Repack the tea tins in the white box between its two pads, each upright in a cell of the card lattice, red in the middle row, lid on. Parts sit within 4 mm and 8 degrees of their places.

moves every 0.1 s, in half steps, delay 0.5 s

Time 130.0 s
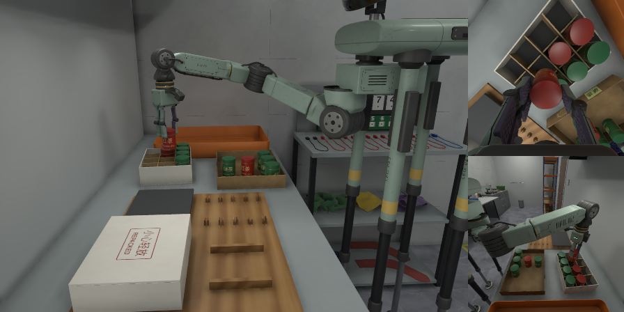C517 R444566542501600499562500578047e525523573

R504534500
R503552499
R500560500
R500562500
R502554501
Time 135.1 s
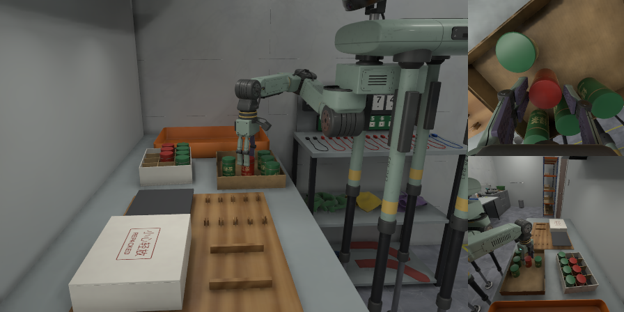C517 R515591537500600500550500587057e576530605

hold
R500500500500500500495
hold
hold
hold
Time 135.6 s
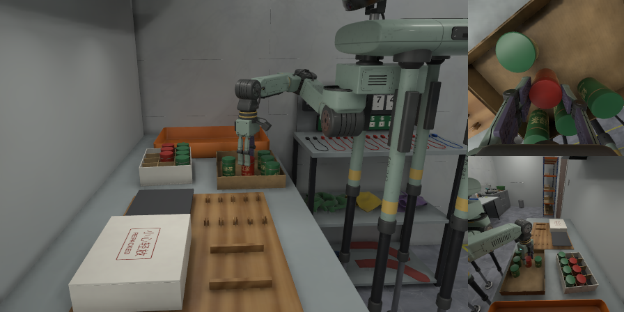C517 R515591537500600500550500587047e576530605

hold
R500488500
R500474500
R498454499
R500438500
R500424500
R496422500
R468430494501502498500
R435440491501504498500e447458472
R407464487500504500500
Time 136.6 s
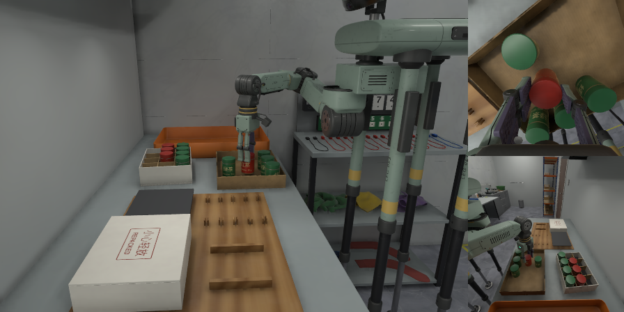C517 R515587537500600500550500587047e576528604

R390486485499506502500
R387500483501506503500
R384502485501506503500
R384502485501506503500
R386502485501506503500
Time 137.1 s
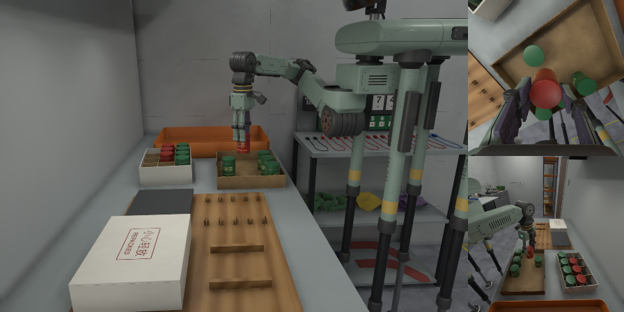C517 R509567536501600500551500586047e571519600

R384502485501506503500
R382502484501506503500
R384502485500506504500
R392504486500506504500
R417512488
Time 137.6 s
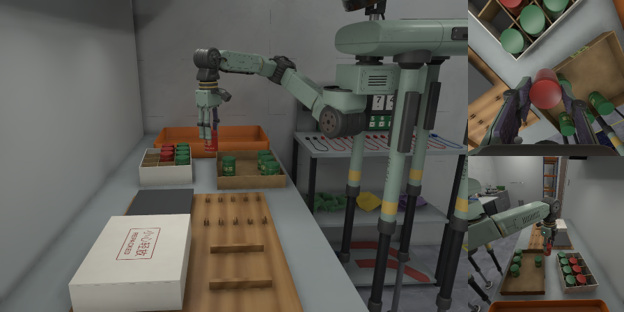C517 R480565532501600500556499583047e548517589

R445520492501502503500
R473516498501502503500
hold
hold
R500500500
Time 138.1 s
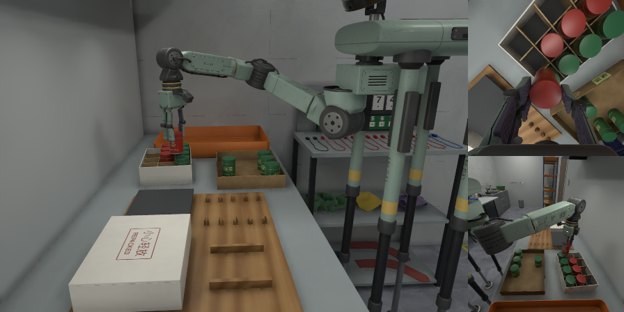C517 R453565528501600500560500580047e527520573

R500504500
R501518498
R503534497e502508507
R503548499e502514511
R503558499
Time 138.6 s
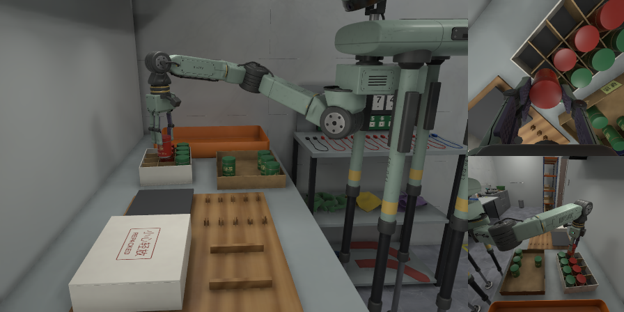C517 R443568527500600500561500579047e522522568

R500560500
R500556500
R499542502
R500526500
R500512500
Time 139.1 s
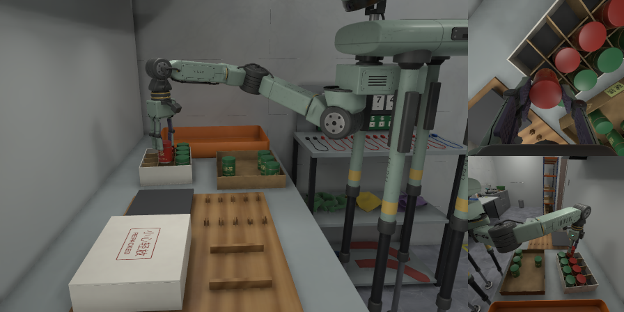C517 R443574527500600500561500579047e522524569

hold
hold
hold
R500500500500500500510
hold
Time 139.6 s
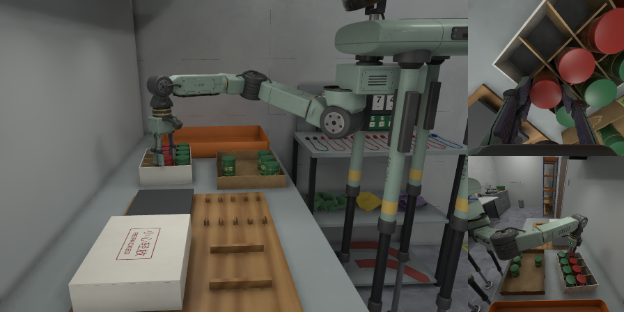C517 R443587527500600500561500579047e521530572

hold
hold
R500496500
R500474500
R504450501
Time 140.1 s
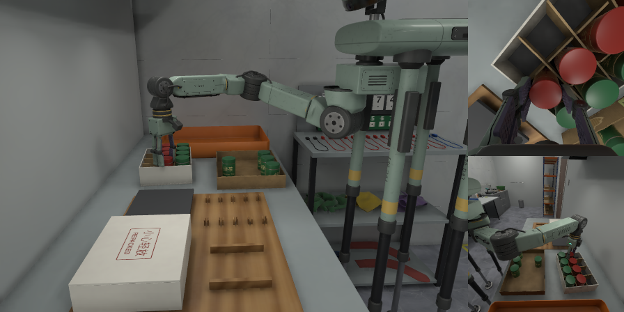C517 R443587527500600500561500579052e522530572

R531438509500502500500
R563448519500506500500
R587470530500508500500
R601490533501508498500
R609500534499510497500
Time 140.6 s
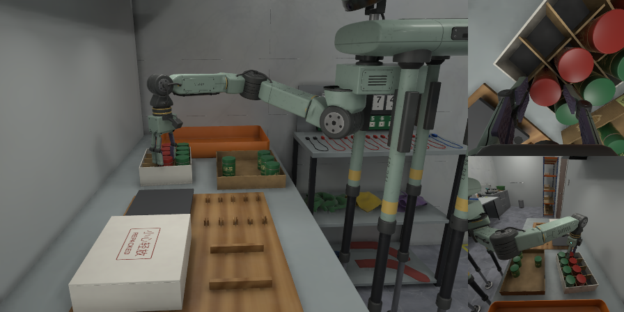C517 R443584527500600500561500579057e522529572

R609500534499510497500
R610502537499510497500
R610502537499510497500e600486548
R611502535499510497500e602488542
R609500534501508498500
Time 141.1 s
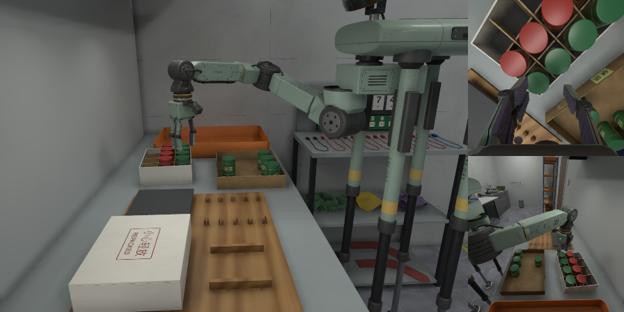C517 R460575532499600501565500576057e535522582

R607500533499508497500
R611502535499510497500
R609500534499510497500
R609502534499510497500
R609506534499510497500
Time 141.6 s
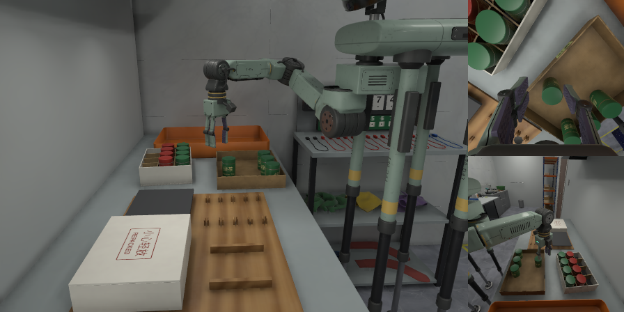C517 R491575542499600500572501569057e560519596

R601512531501508498500e616522498
R571526522e582522497
R536536511499502497500
R509528503
R502510501
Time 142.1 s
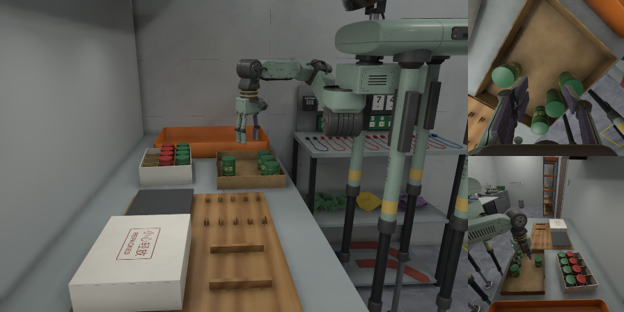C517 R519575551499600500577501563057e590521603

hold
hold
R499512502
R499526502
R500536500502502501500
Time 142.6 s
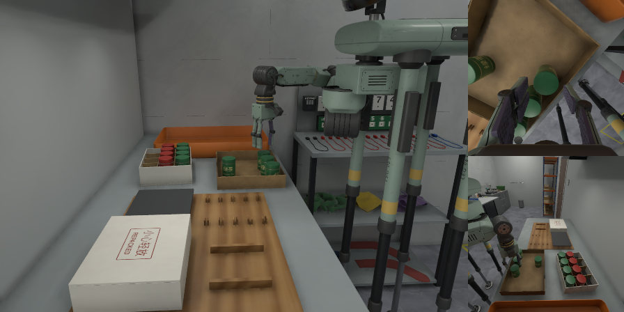C517 R531581555500600500579500561057e608527604

R500536500
R500534500
R500526500500500500500
R500516500
hold
hold
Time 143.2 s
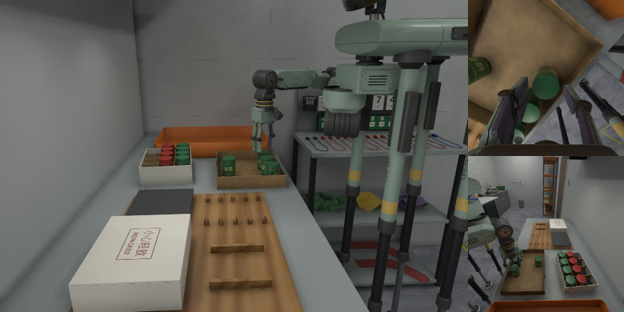C517 R531584555500600499579500561057e607529604

R500498500500500500486
hold
R500500500
hold
hold
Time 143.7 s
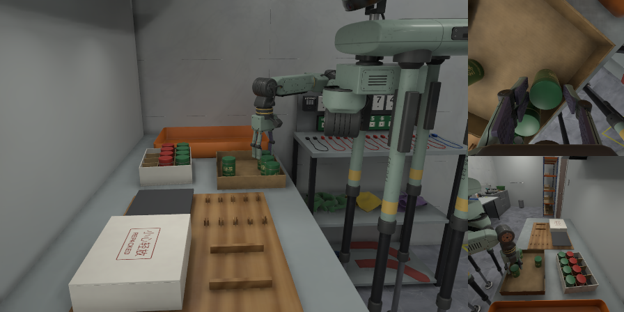C517 R531591555500600500580500560057e607531605

hold
R500502500500500500495
hold
hold
hold
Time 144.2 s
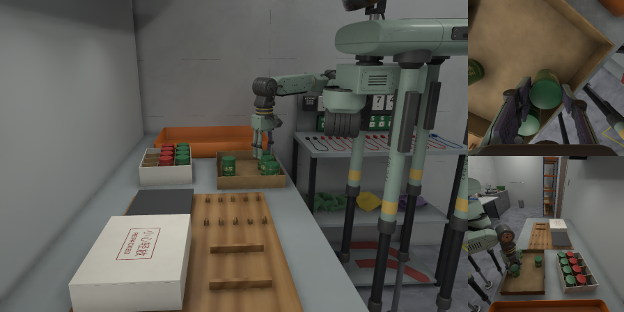C517 R531591555500600500580500560047e607531605

hold
R500490500
R500476500
R500454500
R500436500
R500424500e502464488
R494420500e496460488
R468426499500498500500e467460492
R437440498498494499500e435464497
R408464500501492498500e407468497
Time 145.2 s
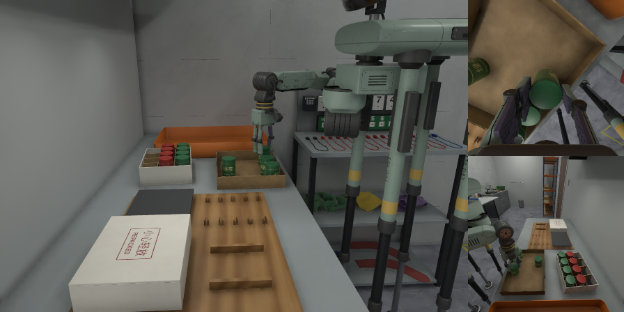C517 R531584555500600500580500560047e607529604

R396488500500492500500e398478494
R389500499501494503500
R387502499501492503500
R387502499501492503500
R386502498501492503500
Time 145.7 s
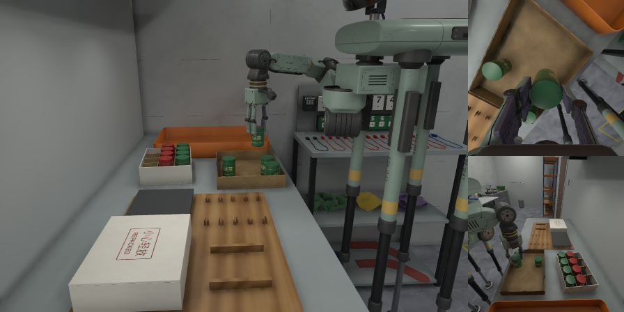C517 R523566555500600500578500562047e601520602

R385500500501492503500
R387500499501492503500
R387502501501492503500
R387502501501492503500
R387502499501492503500
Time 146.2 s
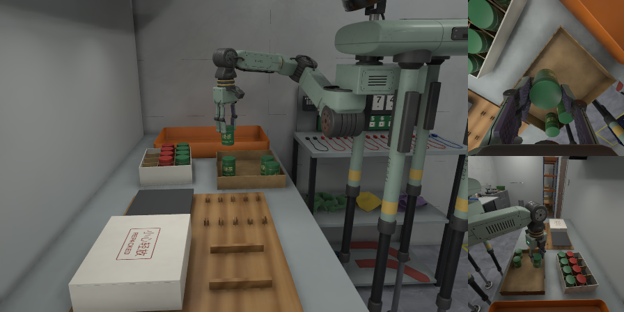C517 R494565555501600500574499567047e574517600

R387502499501492503500
R387502499501492503500
R387500501500492504500
R389500501500492504500
R394504499501492503500
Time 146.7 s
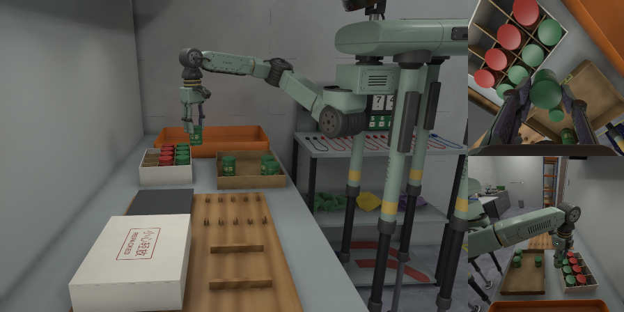C517 R464565554502600500569499573047e548519590

R417512499
R447518499503496503500
R473514505
hold
R497502501
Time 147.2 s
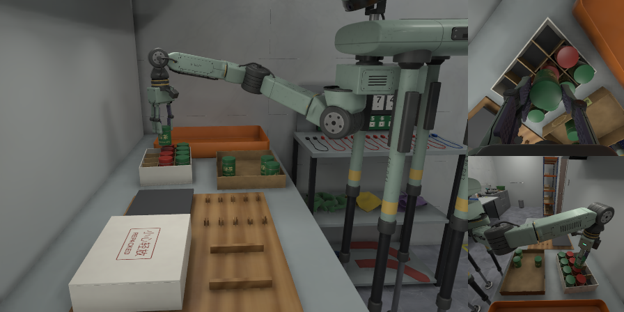C517 R435565554501600499563500577047e524523571

hold
R500502500
R499516502
R499532504
R499550502
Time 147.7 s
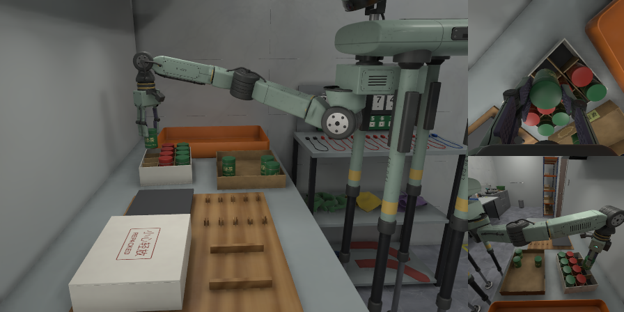C517 R425568554500600500561500579047e513527556

R500560500
R500560500
R499556502500500500500
R500542500
R502528501
R500512500
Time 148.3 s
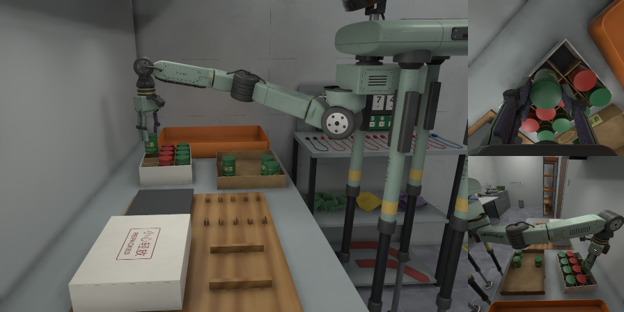C517 R425574554500600500561500579047e513530559

R500504500
hold
hold
R500502500500500500510
hold
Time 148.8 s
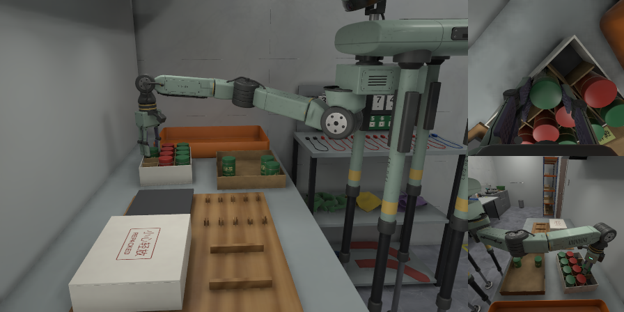C517 R425587554500600500561500579047e514535563

hold
hold
hold
hold
R500486500
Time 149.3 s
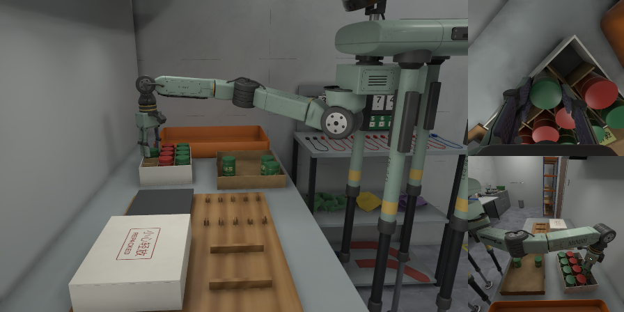C517 R425587554500600500561500579048e514536563

R500462500
R514444497500504500500
R544442495500512500500
R574456496500520500500e563460572
R598478494500526500500e579460585
R610494490498530499500e586468583
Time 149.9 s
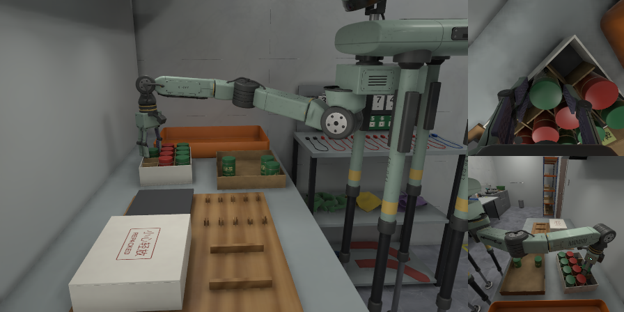C517 R425587554500600500561500579057e514535563

R612502491499532497500e586478573
R615502489499532497500
R615500489499532497500
R613500489499532497500
R615502489499532497500e581496545
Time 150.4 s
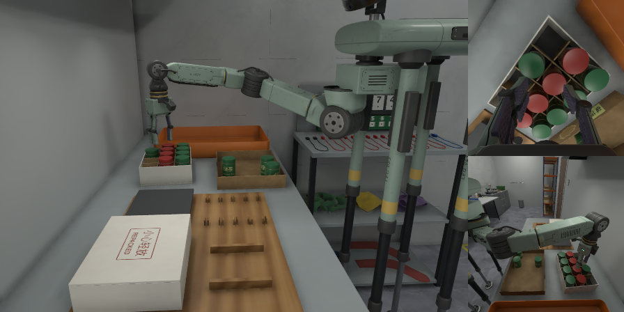C517 R438575553499600501571500571057e526526575

R613502489497530497500e578512544
R612502491497530497500e580510538
R612500491499532497500
R610500490499532497500
R597502491499526497500
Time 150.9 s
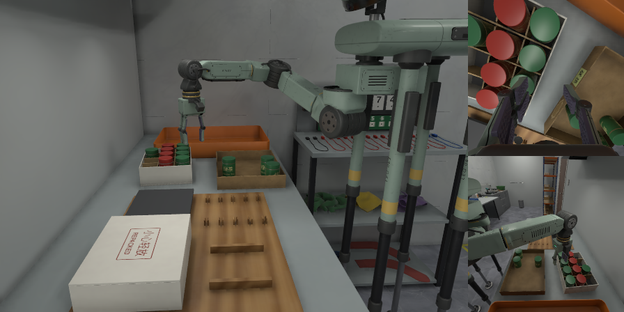C517 R468575550499600501588500548057e548520591

R577502493499520497500
R549500495499514497500
R520500497
hold
hold
